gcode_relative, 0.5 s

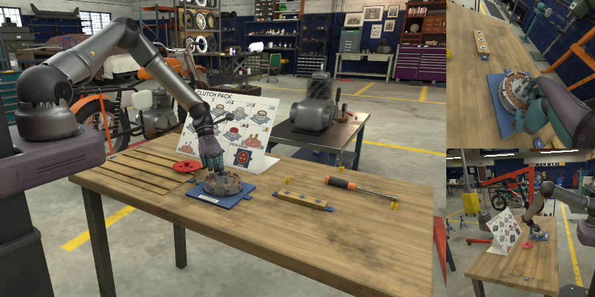R 512 -155 40, 8 -13 -99, -63 -78 5, 19, tips 17 23 107, 17 71 107, 7 43 74, -9 40 66, -21 39 60. Base. Camera -245 -780 489, 73 59 -34, 63 -78 0

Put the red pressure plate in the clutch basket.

G91 G1 X1.0 Y0.3 Z44.6 A0.0 B0.0 C0.0 S18.9
